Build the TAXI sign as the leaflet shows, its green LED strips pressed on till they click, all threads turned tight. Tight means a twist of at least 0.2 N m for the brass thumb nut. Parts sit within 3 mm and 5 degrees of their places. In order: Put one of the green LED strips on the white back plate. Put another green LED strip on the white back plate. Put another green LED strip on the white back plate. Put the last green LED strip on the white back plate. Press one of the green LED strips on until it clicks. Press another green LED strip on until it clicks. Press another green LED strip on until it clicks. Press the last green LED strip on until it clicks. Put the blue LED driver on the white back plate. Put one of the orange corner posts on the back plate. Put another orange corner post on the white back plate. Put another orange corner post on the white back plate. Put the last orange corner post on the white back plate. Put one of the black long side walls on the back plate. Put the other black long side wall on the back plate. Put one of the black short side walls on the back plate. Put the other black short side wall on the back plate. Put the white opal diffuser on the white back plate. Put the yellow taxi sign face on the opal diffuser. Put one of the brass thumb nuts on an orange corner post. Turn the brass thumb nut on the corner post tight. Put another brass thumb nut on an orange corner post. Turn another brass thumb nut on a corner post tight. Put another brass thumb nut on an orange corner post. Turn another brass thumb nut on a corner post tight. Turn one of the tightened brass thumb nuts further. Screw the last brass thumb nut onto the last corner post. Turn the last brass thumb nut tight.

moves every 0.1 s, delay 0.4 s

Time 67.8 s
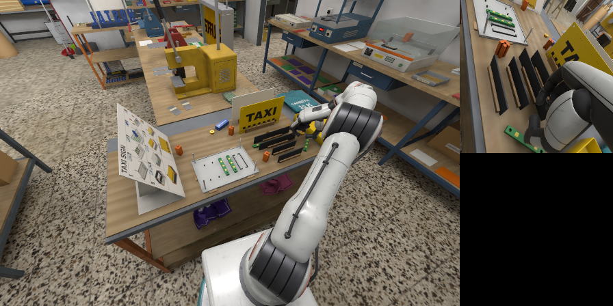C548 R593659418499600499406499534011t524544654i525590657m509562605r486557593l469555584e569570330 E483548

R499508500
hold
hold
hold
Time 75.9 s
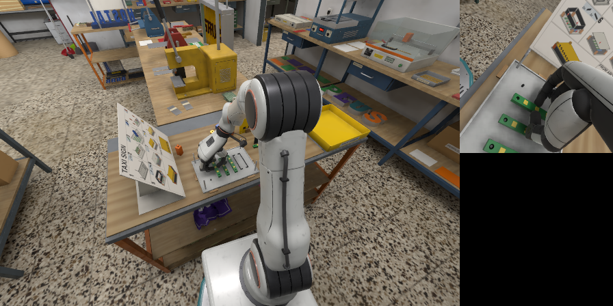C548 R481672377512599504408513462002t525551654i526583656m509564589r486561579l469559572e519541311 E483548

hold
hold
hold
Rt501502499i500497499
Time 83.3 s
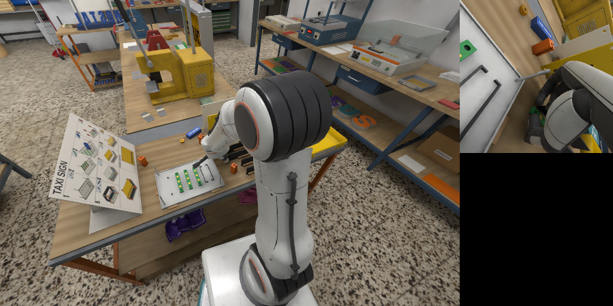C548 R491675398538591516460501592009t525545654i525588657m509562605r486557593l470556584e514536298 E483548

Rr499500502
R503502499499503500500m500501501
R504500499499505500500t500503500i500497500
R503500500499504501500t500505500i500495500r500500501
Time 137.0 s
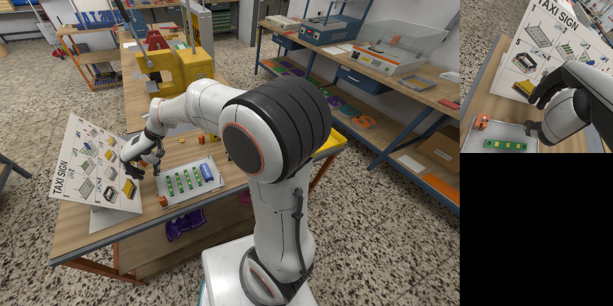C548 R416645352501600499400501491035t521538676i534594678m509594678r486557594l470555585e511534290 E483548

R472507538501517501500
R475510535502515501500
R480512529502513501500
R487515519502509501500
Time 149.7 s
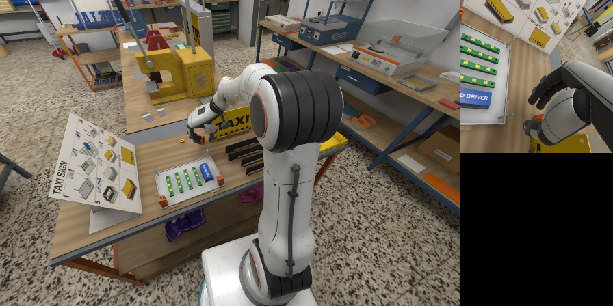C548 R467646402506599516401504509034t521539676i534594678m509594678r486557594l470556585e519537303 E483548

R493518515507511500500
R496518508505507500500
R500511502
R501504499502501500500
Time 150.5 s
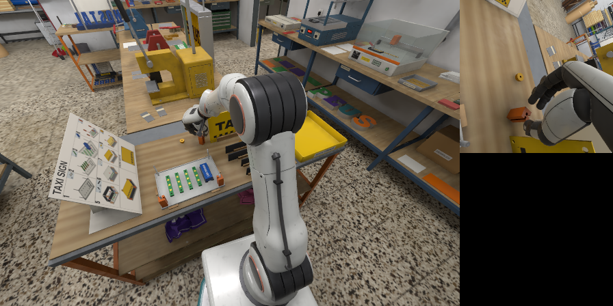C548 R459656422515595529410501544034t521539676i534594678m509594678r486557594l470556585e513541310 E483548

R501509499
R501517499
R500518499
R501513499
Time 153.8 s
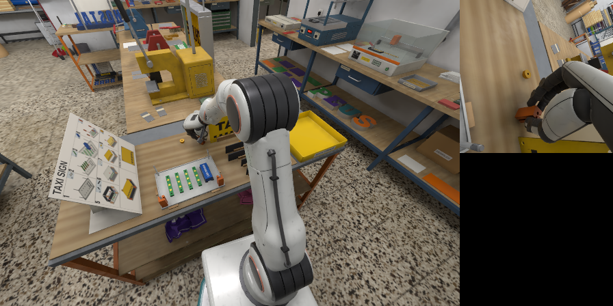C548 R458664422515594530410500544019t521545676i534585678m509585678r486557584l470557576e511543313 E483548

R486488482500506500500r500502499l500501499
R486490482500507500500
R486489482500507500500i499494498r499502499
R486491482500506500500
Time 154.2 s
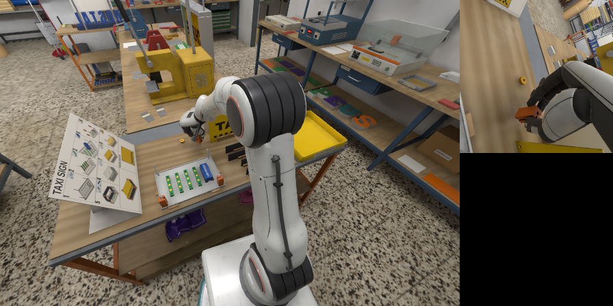C548 R455657418516594529412500548019t521545676i534585678m509585678r486558581l469559573e511541308 E483548

R486492482500506500500
R486492482500506500500
R486492482500506500500
R484491479500508500500
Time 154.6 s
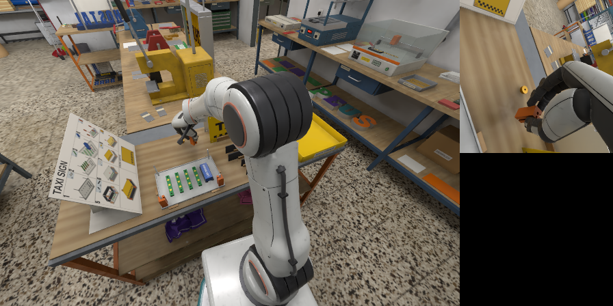C548 R449653411519594528418500557019t521545676i534585678m509585678r486560580l469559572e511538301 E483548

R480489475500510500500
R479487473501510500500
R474486469501511501500
R470484464500513501500
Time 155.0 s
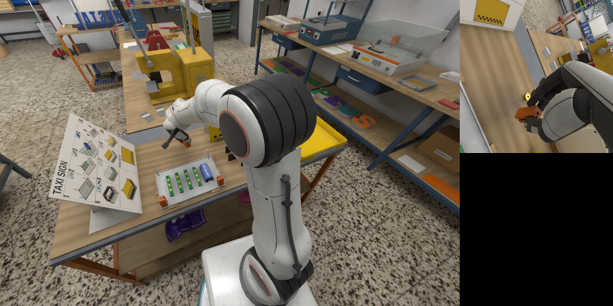C548 R443650403522594526423500564019t521545676i534585678m509585678r486560580l469559572e510536296 E483548

R469484462500514500500
R468484461500514500500
R469488463499514499500
R472492466499512499500
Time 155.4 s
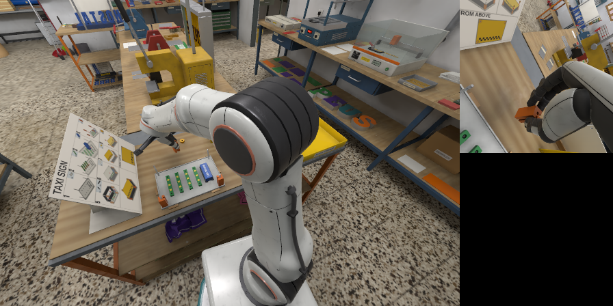C548 R432645390525594523435498576019t521545676i534585678m509585678r486560580l469559572e508535290 E483548

R480502474499509500500
R489511484499506500500
R496510493
R499504498
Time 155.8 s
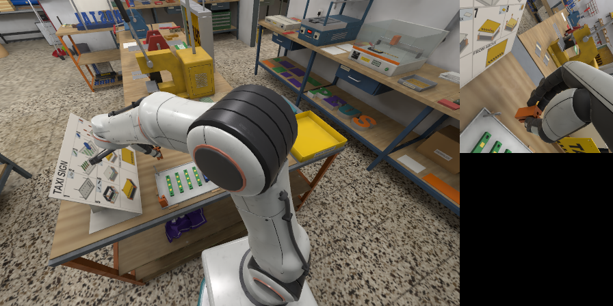C548 R418638374530594518453498588019t521545676i534585678m509585678r486560580l469559572e502536287 E483548

hold
hold
hold
hold
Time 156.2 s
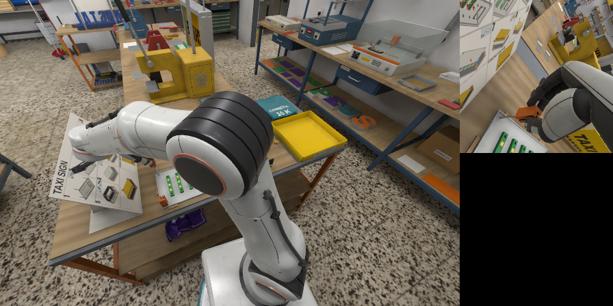C548 R414642368531594516459498591019t521545676i534585678m509585678r486560580l469559572e497538286 E483548

R502499500
Rt500511497
hold
R502499499
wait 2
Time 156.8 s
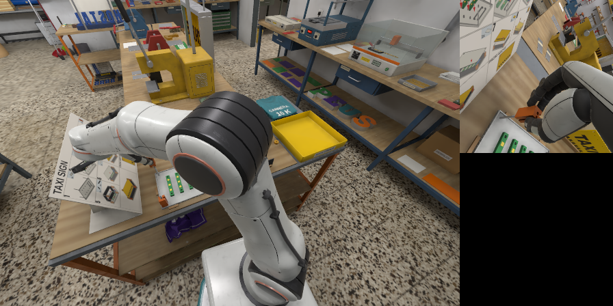C548 R413642368531594516459498591019t521545676i534585678m509585678r486560580l469559572e496538287 E483548

R501502500
R500506500500499499500
R500508500
R501506500
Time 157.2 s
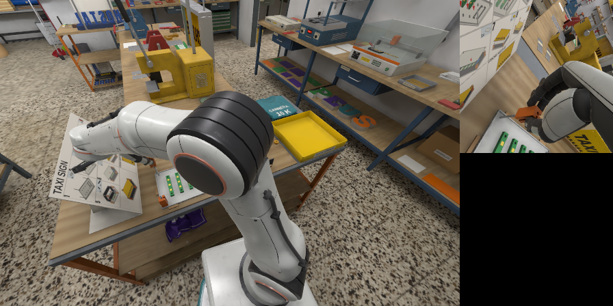C548 R414642368531594516459498591019t521545676i534585678m509585678r486560580l469559572e497538287 E483548

R502503500
hold
hold
hold
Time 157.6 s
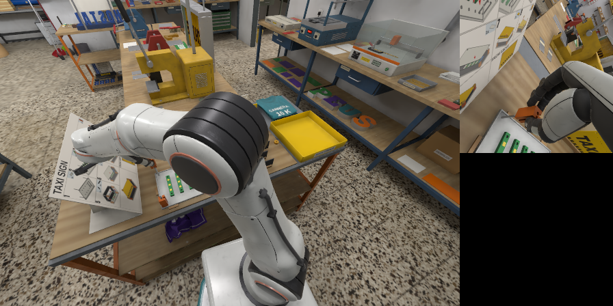C548 R413645368532593516458499591019t521545676i534585678m509585678r486560580l469559572e495538287 E483548

R501510499
R502522499
R503529499
R503529499
R503527499
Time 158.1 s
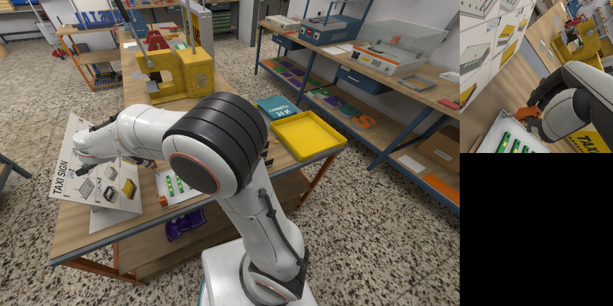C548 R414645368532593516458499591019t521545676i534585678m509585678r486560580l469559572e495538287 E483548

R503521499
R502516499
R502512500
hold
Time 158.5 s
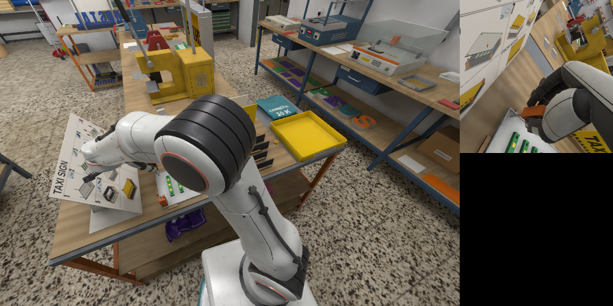C548 R414655368532593516458498591019t520545676i534585678m509585678r486560580l469559572e491540289 E483548

hold
R502499499
hold
Rt502508498i499496499m500495498
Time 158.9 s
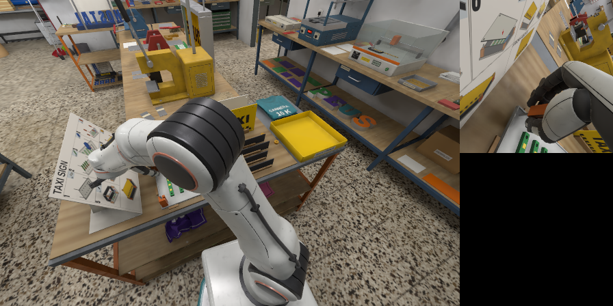C548 R414662368532593516458499591019t520545676i534585678m509585678r486560580l469559572e488542291 E483548

Rt501503499i500499499m500498499
Rt500499500i500501500m500501500
Rt499499500i500501500m500501500
Rt499498500i500501500m500502500
Rt500497500i500502500m500502500
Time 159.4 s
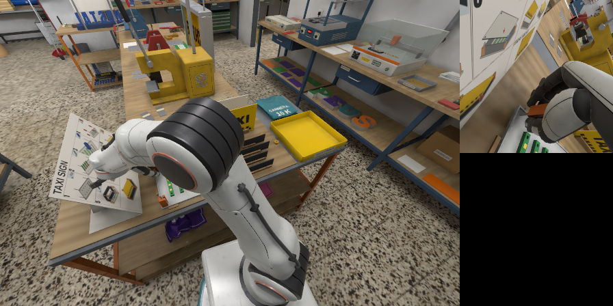C548 R414663368532593516458499591019t521545676i534585678m509585678r486560580l469559572e488542291 E483548

Rt500496500i500504500m500504500
Rt500498500r500500501l500500501
Ri500503500m500504500r500497504l500500503
Rt501500500r500497509l501497507
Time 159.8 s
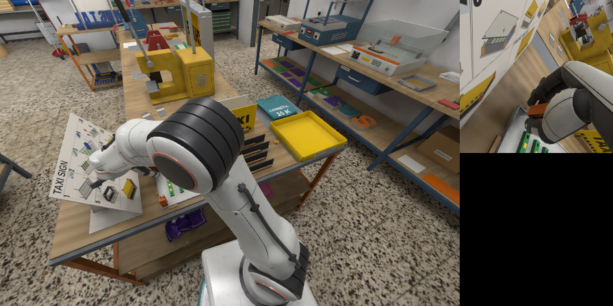C548 R414663368532593516458499591024t520543676i534588678m509588678r486560580l469559572e488542291 E483548

Ri500501500r500499506l501498504
Rr500500504l502496505
Rt500500501r500500503l501498504
Rl501498504
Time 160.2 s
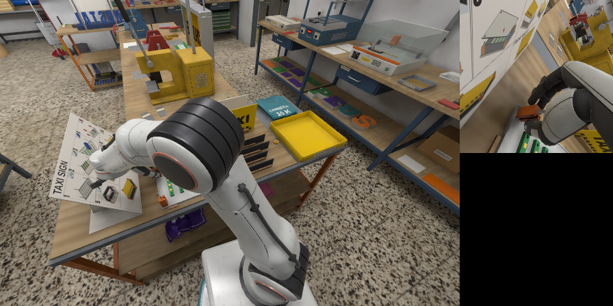C548 R414663368532593516458499591031t520540676i534592678m509592678r486558583l469559575e488542291 E483548

Rr500500503
R501496500r500500503l500500502
R501484499r500500503l500501502
R502471498
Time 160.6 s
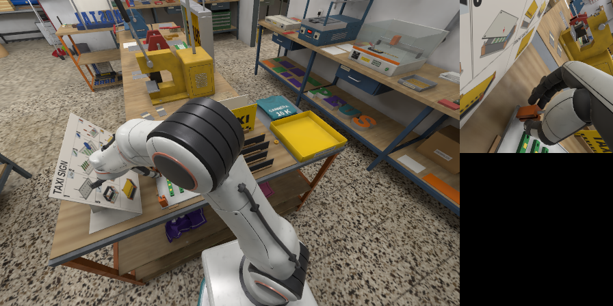C548 R414663368532593516458499591032t521540677i534593678m509593678r486557590l470555581e488542291 E483548

R508460493
R515457486
R526472476
R535492467
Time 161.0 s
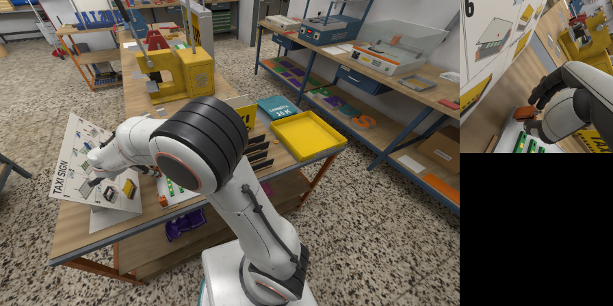C548 R414658368532593516458499591032t521540677i534593678m509593678r486557593l470555584e490541290 E483548

R540504462
R540508462
R538512464
R533515470
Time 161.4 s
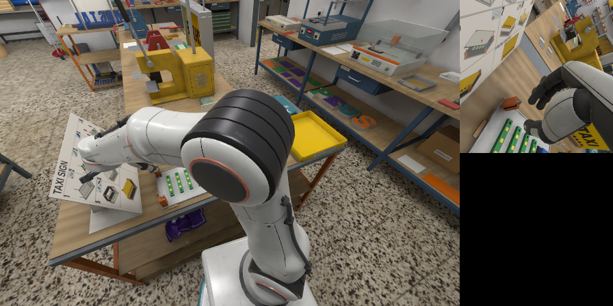C548 R422645360531594516458498591032t521540677i534593678m509593678r486557594l470555585e501535283 E483548

R524519479
R512519489499501499500
R505513496
hold
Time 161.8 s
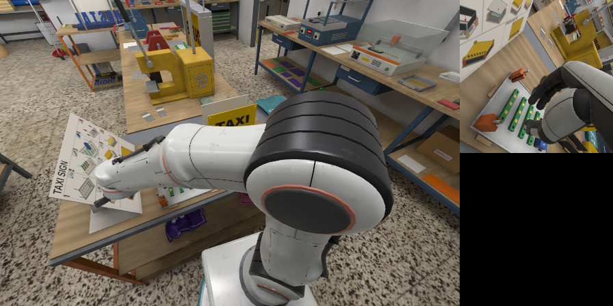C548 R438648345531594517458497591032t521540677i534593678m509593678r486557594l470555585e517531275 E483548

hold
hold
R501500500 B501496500
B502484500
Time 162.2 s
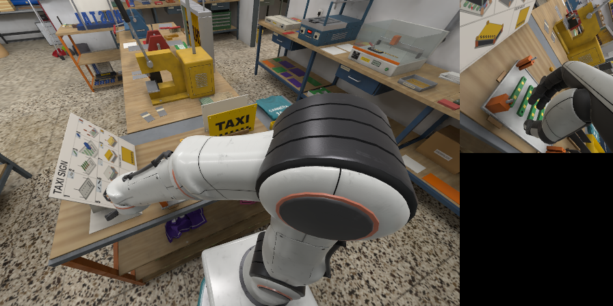C548 R443655340532593517459498591032t521540677i534593678m509593678r486557594l470555585e519531274 E483548

B504469500
B505455500
B506451500
B506453500
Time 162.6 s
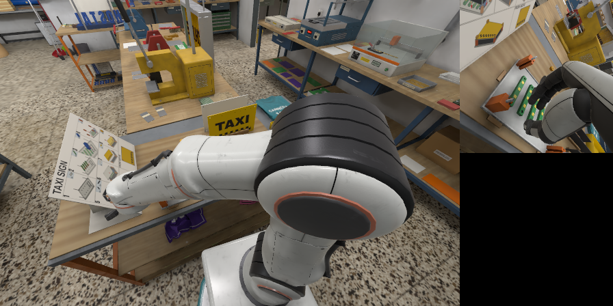C548 R443655341532593516459498591032t521540677i534593678m509593678r486557594l470555585e519531274 E483548

B505462500
B503476500
hold
hold
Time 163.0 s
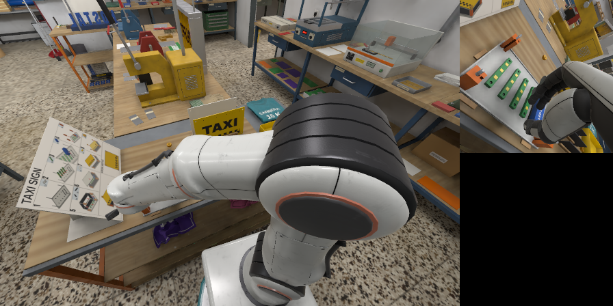C548 R443655340532593516459498591032t521540677i534593678m509593678r486557594l470555585e516531273 E483548

hold
hold
hold
hold
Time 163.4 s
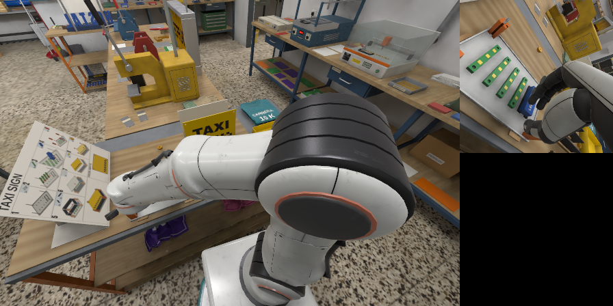C548 R443655340531594516459498591032t521540677i534593678m509593678r486557594l470555585e518531274 E483548

hold
hold
E512501
E538503
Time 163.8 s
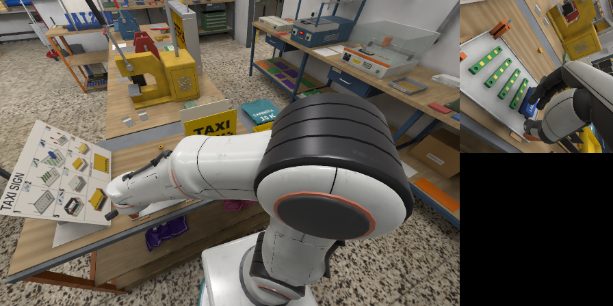C548 R443655340532593516459498591032t521540677i534593678m509593678r486557594l470555585e518531274 E483548

E570506
E592508
E594508
E573506
hold
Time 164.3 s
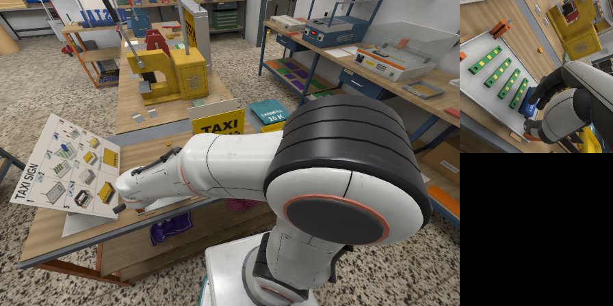C548 R452655345533593513467498594032t521540677i534593678m509593678r486557594l470555585e522531272 E488549

hold
hold
hold
hold
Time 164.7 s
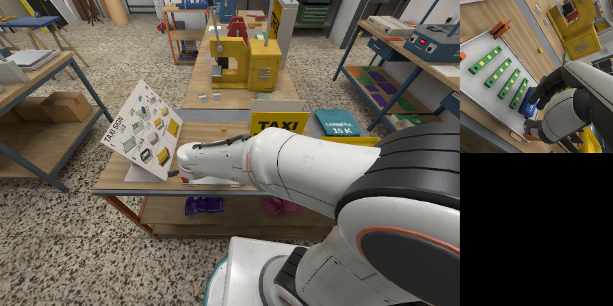C550 R497654354536593500503498600032t521540677i534593678m509593678r486557594l470555585e535530261 E509551

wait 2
R501486500501503502500
R502471500501506503500
R503459499502508505500
R502452499502510506500
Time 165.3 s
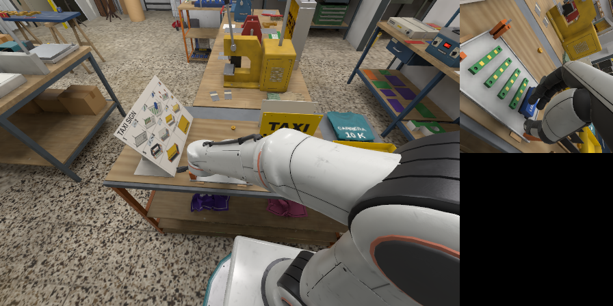C550 R501654354536593499507498600032t521540677i534593678m509593678r486557594l470555585e537530260 E511551

R502447500503512506500
R503447501502512506500
R508451503502513507500
R513456507503514508500
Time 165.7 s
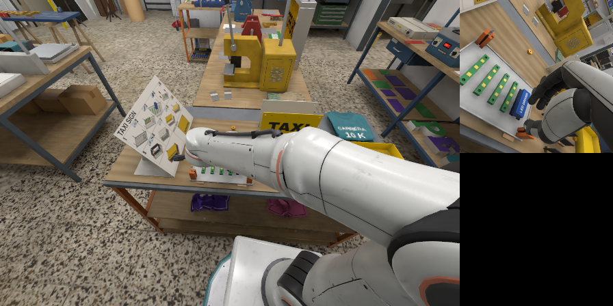C550 R502641354530595499516496599032t521540677i534593678m509593678r486557594l470555585e541530254 E511551

R520469511503515508500
R525481515503516508500
R529490518504516508500
R531496518504515507500
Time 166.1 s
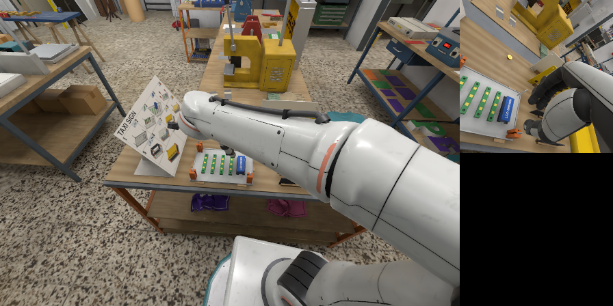C550 R503619355519598498535495593032t521540677i534593678m509593678r486557594l470555585e548530247 E511551

R531499519504515507500
R531500519504515508500
R531500518504515508500
R530501517504516507500
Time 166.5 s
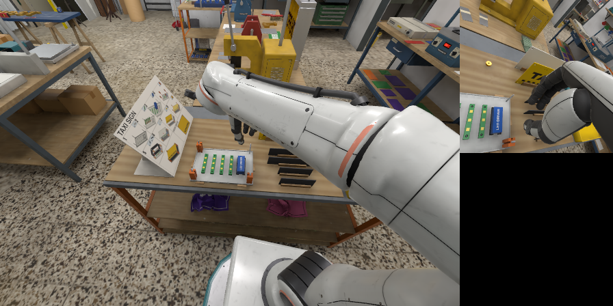C550 R513612362505600500557497582032t521540677i534593678m509593678r486557594l470555585e548530244 E511551

R530501518505516507500
R530500518505515508500
R531500518504516508500
R529500517504516508500
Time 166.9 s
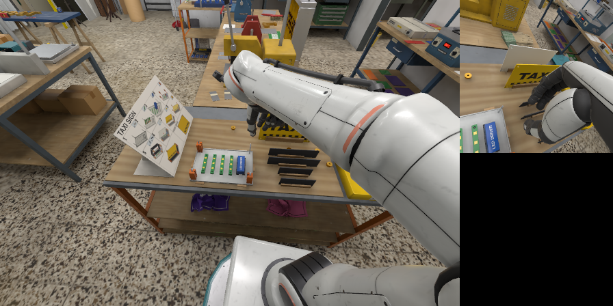C550 R525612371492600505574502567032t521540677i534593678m509593678r486557594l470555585e546530245 E511551

R529501517504515508500
R530500517504515507500
R530500517504516507500
R530501518505516508500
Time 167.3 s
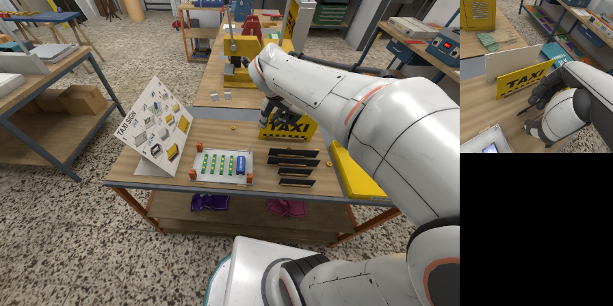C550 R538612380482597514588510547032t521540677i534593678m509593678r486557594l470555585e543530249 E511551

R530501517505515508500
R531500518504515508500
R530500518504515508500
R531501518504516508500
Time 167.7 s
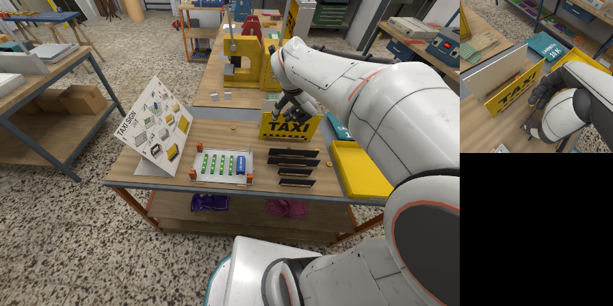C550 R550613388474593525595519526032t521540677i534593678m509593678r486557594l470555585e542530256 E511551

R530501518504516508500
R530501518504516508500
R530501518504515507500
R530500517504515508500
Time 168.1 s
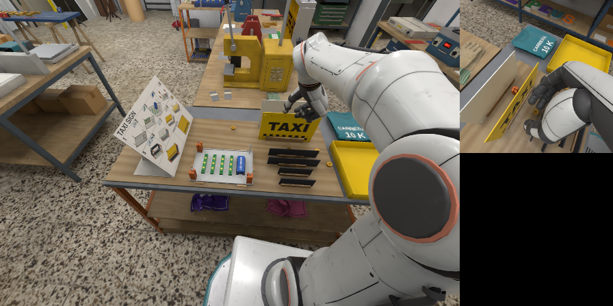C550 R563613397469588537595531506032t521540677i534593678m509593678r486557594l470555585e543531264 E511551

R529500517504515508500
R528500517504515508500
R528501517505516508500
R527501517505516508500
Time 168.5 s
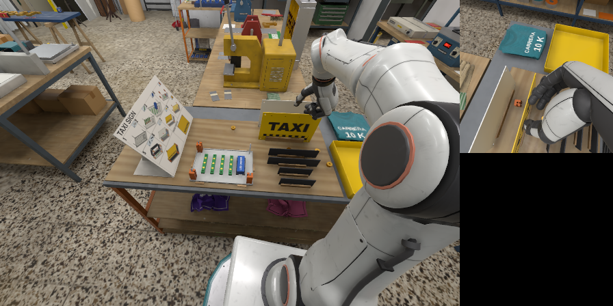C550 R576613407469582549589543485032t521540677i534593678m509593678r486557594l470555585e546532274 E511551

R527500516504515508500
R527500516504515508500
R526501516504515508500
R527501517504515508500
